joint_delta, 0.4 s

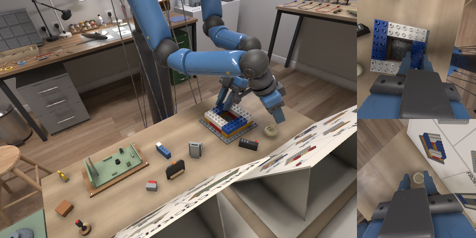R joints -4 17 86 20 -80 -42, 614 -103 87, 35 36 -87, 72 -69 0, 37. L joints -33 13 85 27 -89 -70, 422 -125 55, -12 -46 -88, -97 25 0, 30. Torso joints 769. Base. Camera 729 -671 530, -54 52 -66, 74 67 -8

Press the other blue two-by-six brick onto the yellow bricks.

R502505491502501498500 L497504457491530488490 T499 B500500500
